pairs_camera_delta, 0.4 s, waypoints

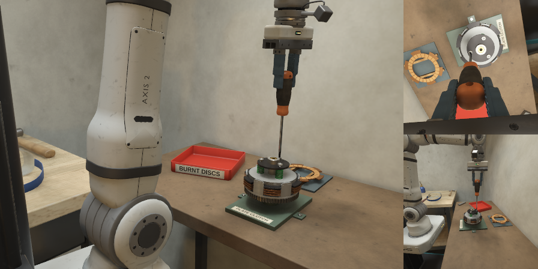R 186 -117 774, -3 96 28, -80 15 -58, 31. Camera 384, 2 -96 -26

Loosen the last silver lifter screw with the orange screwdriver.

position x=+0 y=+0 z=+0 rotation rx=-0.2 ry=+13.6 rz=+3.7 grip=-31
